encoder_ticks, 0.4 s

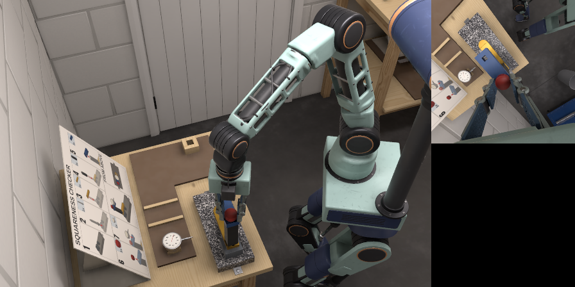R joints 1 14 48 108 -11 63 138, 349 275 221, 0 0 -100, -100 -5 0, 32. Torso joints 370. Base. Camera 242 964 1295, 13 -64 -75, -99 -16 -3
2063,2206,2596,3275,1918,2770,3622,32,370,0,0,2048

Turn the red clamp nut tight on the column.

2062,2209,2594,3266,1917,2782,3799,0,370,0,0,2048
